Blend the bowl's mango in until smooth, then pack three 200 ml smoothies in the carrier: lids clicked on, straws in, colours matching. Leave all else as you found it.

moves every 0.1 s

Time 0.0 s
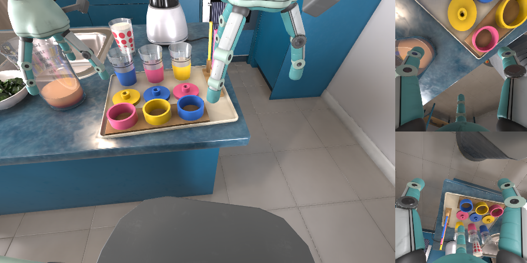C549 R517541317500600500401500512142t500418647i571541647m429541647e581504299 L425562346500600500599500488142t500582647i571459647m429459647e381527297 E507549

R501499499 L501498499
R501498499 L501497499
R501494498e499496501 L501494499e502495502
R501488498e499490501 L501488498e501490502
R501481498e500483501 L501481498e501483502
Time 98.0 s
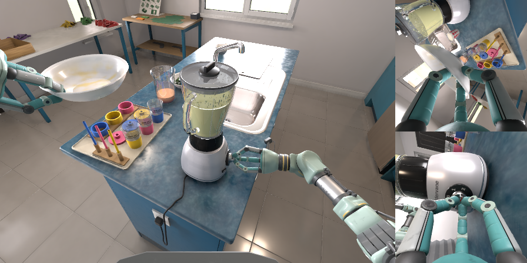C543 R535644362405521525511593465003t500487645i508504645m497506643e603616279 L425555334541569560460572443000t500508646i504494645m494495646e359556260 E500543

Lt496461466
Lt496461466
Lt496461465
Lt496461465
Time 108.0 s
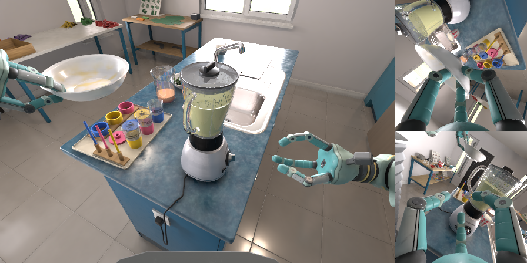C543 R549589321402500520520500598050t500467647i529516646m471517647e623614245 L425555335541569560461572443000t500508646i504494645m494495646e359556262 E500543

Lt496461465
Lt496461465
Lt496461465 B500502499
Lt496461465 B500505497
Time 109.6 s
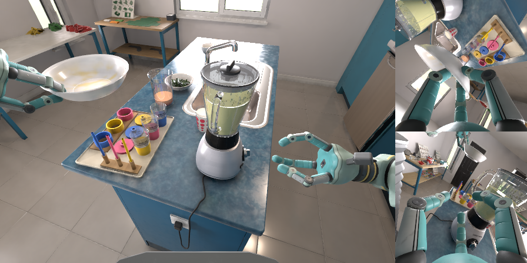C543 R549589321402500520520500598050t500467647i529516646m471517647e622614245 L425555335541569560460572443000t500508646i504494645m494495646e359556262 E500543

Lt496461465 B503562465
Lt496461465 B503564463
Lt496461465 B503566462
Lt496461465 B503569460
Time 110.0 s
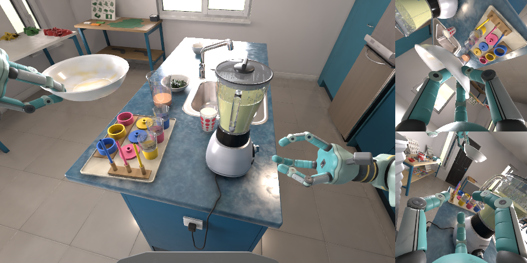C543 R549589321402500520520500598050t500467647i529516646m471517647e623614246 L425555335541569560460572443000t500508646i504494645m494495646e359556262 E500543

Lt496461465 B503571460
Lt496461465 B503572459
Lt496461465 B503573458
Lt496461465 B503574457
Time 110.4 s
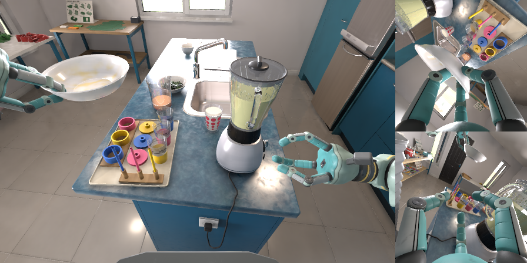C543 R549589321402500520520500598050t500467647i529516646m471517647e623614246 L425555335541569560461572443000t500508646i504494645m494495646e359556262 E500543

Lt496461465 B503575457
Lt496461465 B504575458
Lt496461465 B504575458
Lt496461465 B504574458
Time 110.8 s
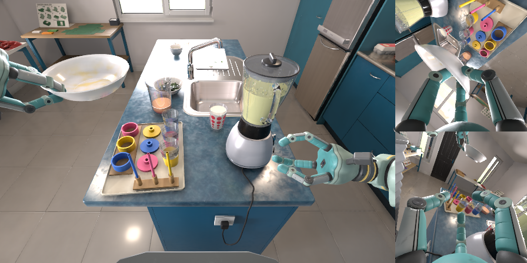C543 R549589321402500520520500598050t500467647i529516646m471517647e623614246 L425555335541569560461572443000t500508646i504494645m494495646e359556262 E500543

Lt496461465 B503573458
Lt496461465 B503571459
Lt496461465 B503569460
R502499498 Lt496461465 B503568461
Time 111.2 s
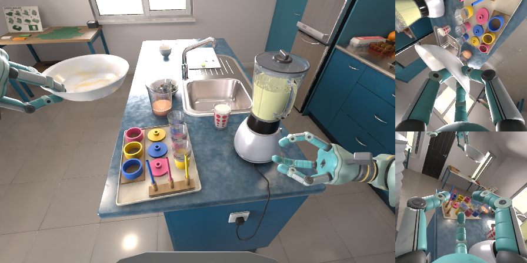C543 R550589321402500520520500598050t500467647i529516646m471517647e623614246 L425555335541569560461572443000t500508646i504494645m494495646e360556262 E500543

Lt496461465 B503566462
Lt496461465 B503563464
Lt496461465 B502560466
Lt496461465 B502557468
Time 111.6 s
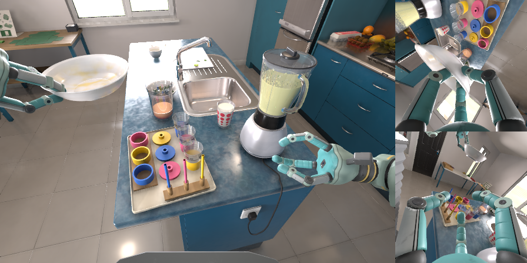C543 R550589321402500520520500598050t500467647i529516646m471517647e623614245 L425555335541569560461572443000t500508646i504494645m494495646e360556262 E500543

Lt496461465 B502553469
Lt496461465 B502549471
Lt496461465 B501546474
Lt496461465 B501542477
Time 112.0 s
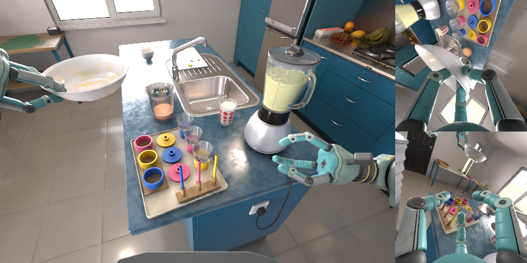C543 R550589321402500520520500598050t500467647i529516646m471517647e623614245 L425555335541569560461572443000t500508646i504494645m494495646e360556262 E500543

Lt496461465 B501537479
Lt496461465 B501532481
Lt496461465 B501528484
Lt496461465 B500523487
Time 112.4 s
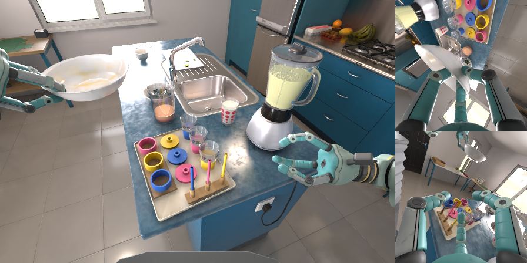C543 R550589321402500520520500598050t500467647i529516646m471517647e624614245 L425555335541569560461572443000t500508646i504494645m494495646e360556262 E500543

Lt496461465 B500518489
Lt496461465 B500513492
Lt496461465 B501509495
Lt496461465
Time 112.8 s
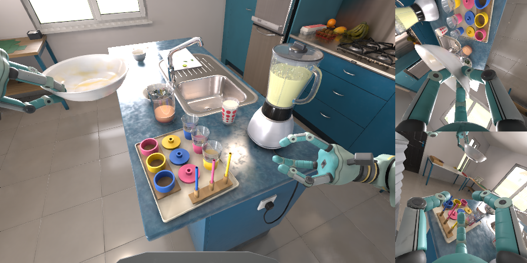C543 R550589321402500520520500598050t500467647i529516646m471517647e623614245 L425555335541569560461572443000t500508646i504494645m494495646e360556262 E500543

Lt496461465 B499506495
Lt496461465 B498513487
Lt496461465 B498523477
Lt496461465 B499532469
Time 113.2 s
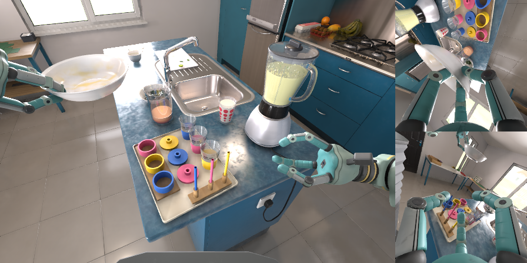C543 R549589321402500520520500598050t500467647i529516646m471517647e620614245 L424554335540569560460572443000t500508646i504494645m494495646e357556261 E500543

Lt496461465 B498541461
Lt496461465 B498549453
Lt496461465 B497556447
Lt496461465 B498561442
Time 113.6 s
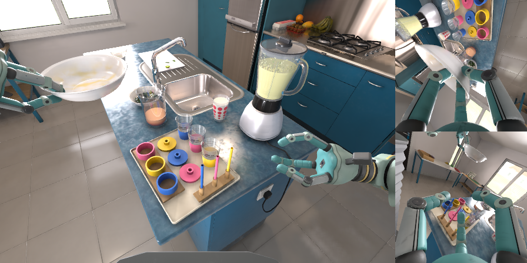C543 R549589321402500520520500598050t500467647i529516646m471517647e622614246 L424555335541569560461572443000t500508646i504494645m494495646e359556262 E500543

Lt496461465 B498565438
Lt496461465 B499567435
Lt496461465 B498568434
Lt496461465 B498568434
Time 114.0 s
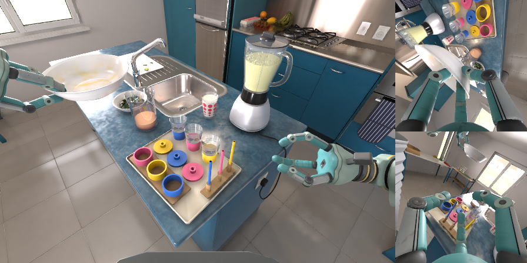C543 R549589321402500520520500598050t500467647i529516646m471517647e623614246 L425555335541569560460572443000t500508646i504494645m494495646e359556263 E500543

Lt496461465 B498567435
Lt496461465 B498564438
Lt496461465 B498560442
Lt496461465 B498554448
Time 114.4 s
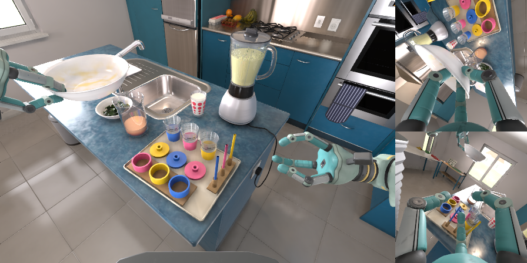C543 R550589321402501520520500598050t500467647i529516646m471517647e624614246 L425555335541569560461572443000t500508646i504494645m494495646e360556263 E500543

Lt496461465 B498548454
L504497499t496461465 B498540461
Lt496461465 B498531469
Lt496461465 B499522478
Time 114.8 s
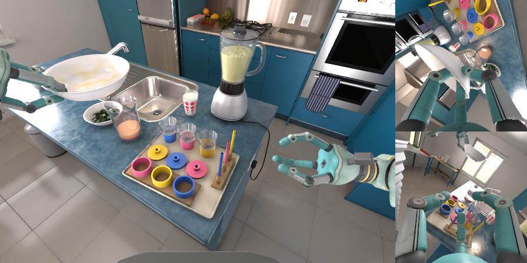C543 R550589321402501520520500598050t500467647i529516646m471517647e624614245 L425555335541569560461572443000t500508646i504494645m494495646e361556263 E500543

Lt496461465 B499513488
Lt496461465
Lt496461465 B501503499
Lt496461465 B502507498
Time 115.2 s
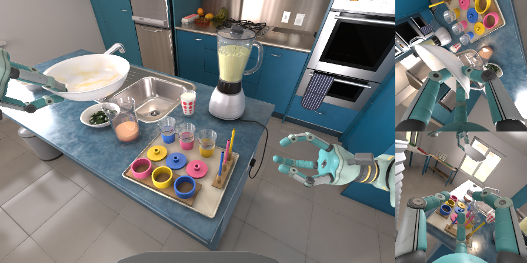C543 R550589321402500520520500598050t500467647i529516646m471517647e624614245 L425555335541569560461572443000t500508646i504494645m494495646e360556262 E500543

Lt496461465 B503513496
Lt496461465 B504518495
Lt496461465 B506523494
Lt496461465 B506527493
